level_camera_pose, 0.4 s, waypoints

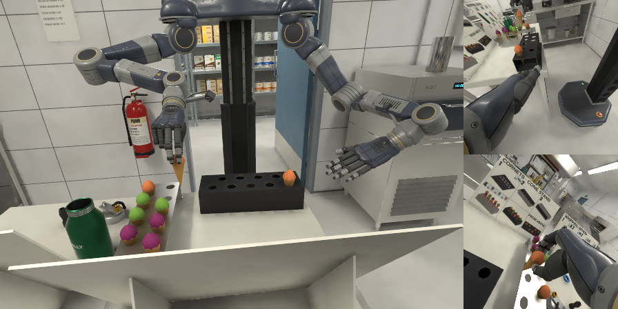R -151 259 583, 1 93 -36, 2 -36 -93, 27, tips 15 25 124, 24 67 126, 6 67 125, -10 41 58, -21 40 53. L 367 377 710, -17 89 43, 95 3 31, 28, tips 55 -104 74, 27 -141 100, 5 -154 102, -17 -145 97, -40 -123 85. Base. Camera 434, -2 40 92, 100 4 0
R462565396501593464502464407027t500500500i500500500m500500500r500500500l500500500 L592594428483589543595503531028t500500500i500500500m500500500r500500500l500500500 B500500500

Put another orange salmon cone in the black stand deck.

R486565401504593463511463408012t501506499i499495499m500498500r500502499l500501500 L592594427i500497497m500501500
